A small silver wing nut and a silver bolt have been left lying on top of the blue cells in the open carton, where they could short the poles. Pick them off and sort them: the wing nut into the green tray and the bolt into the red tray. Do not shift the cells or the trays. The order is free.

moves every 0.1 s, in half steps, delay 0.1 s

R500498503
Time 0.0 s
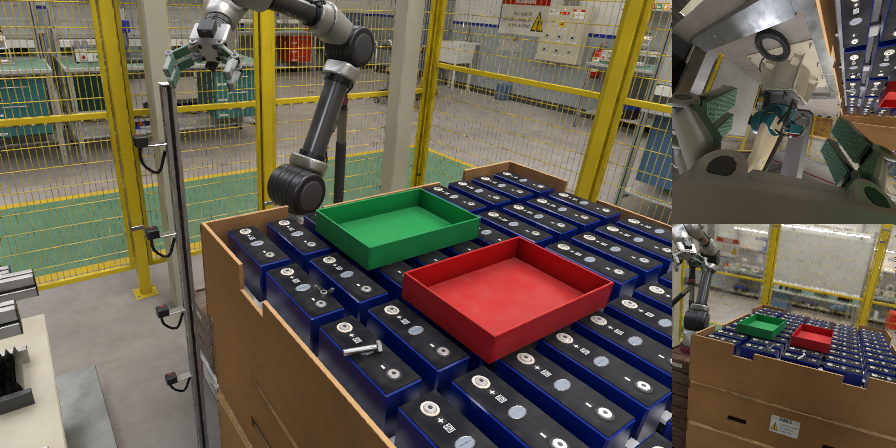C525 R434548504491556418599498488112

R505500497503494505500
R512502489507486513496
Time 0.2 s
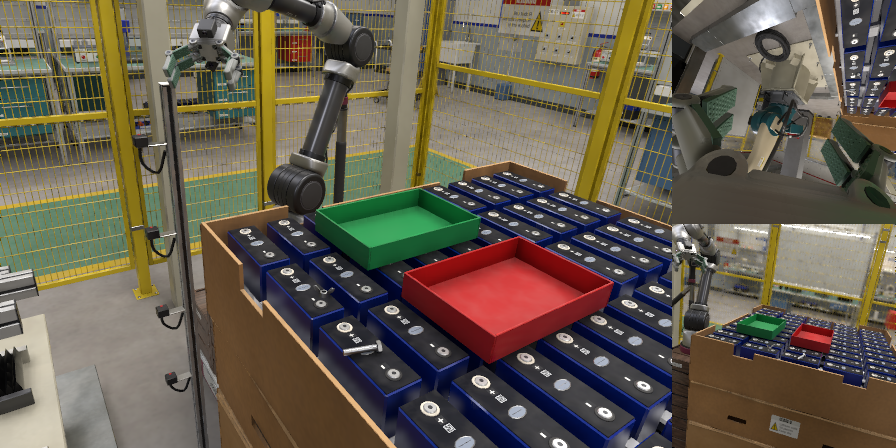C525 R434548503492557418600500490112

R523508477511480519500
R536514464515472524494
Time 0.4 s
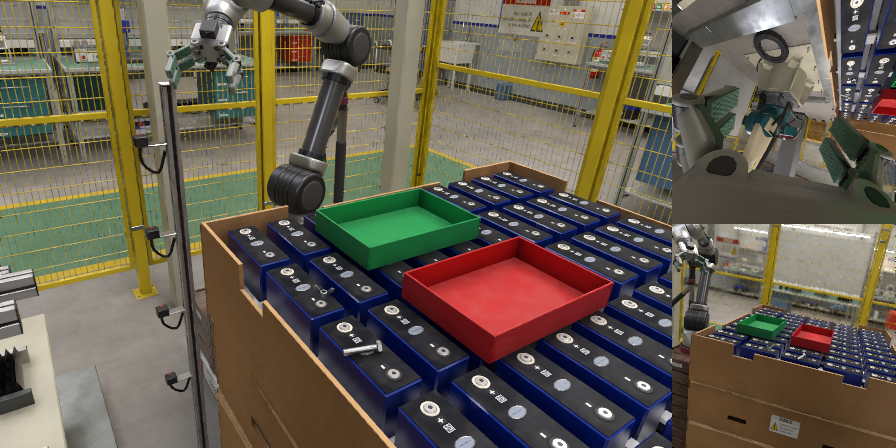C525 R436549501494560420600507497108

R548522454518466529500
R557526445519460533493
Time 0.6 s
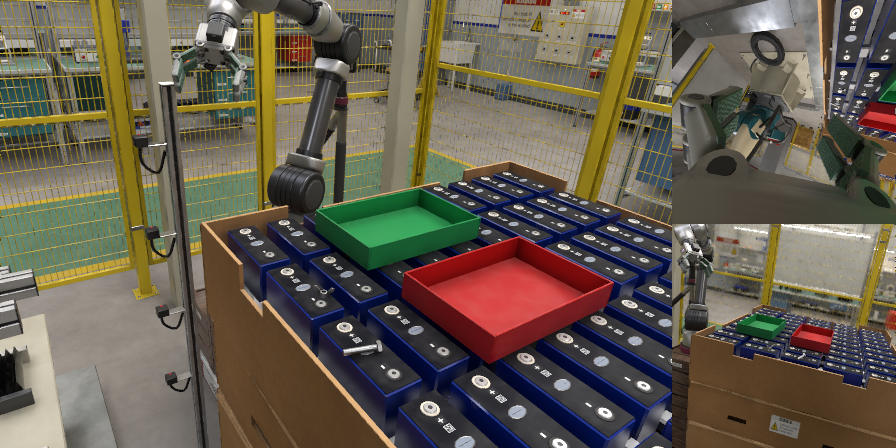C525 R442551496497565424598518511102

R562530439520454538500
R563534437519448540493
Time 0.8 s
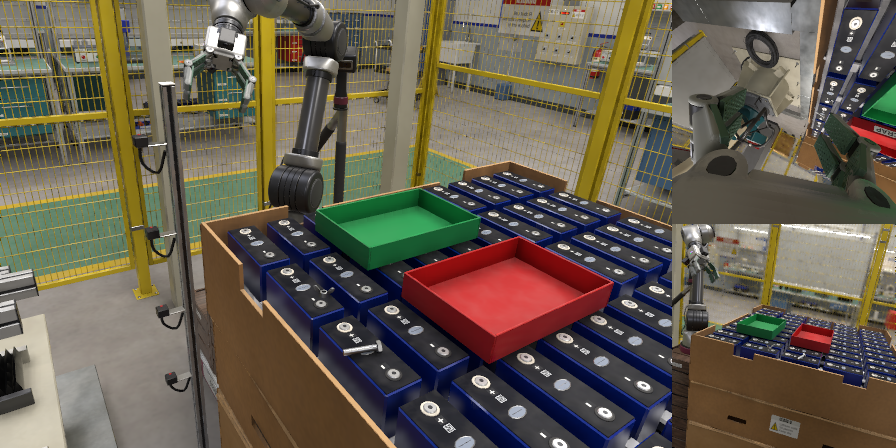C525 R449555489500570428591530529096

R565536439519442543500
R565536439520438545493
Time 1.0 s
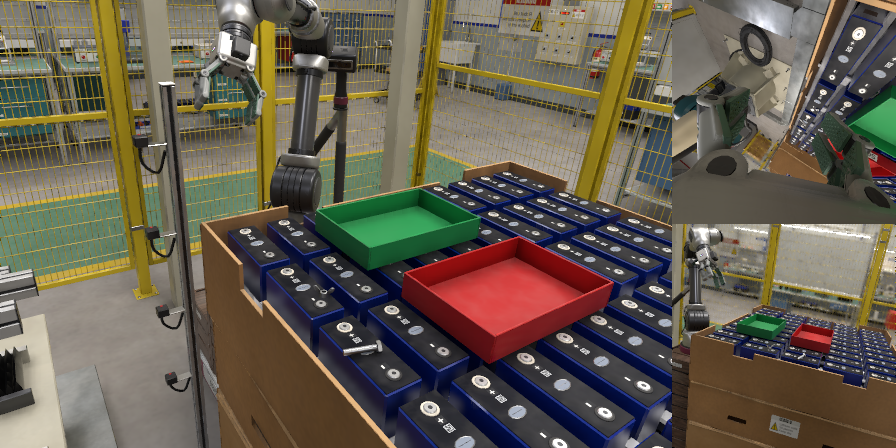C525 R456559482502575434577541549090

R563538440520434545500
R563540440518430546493
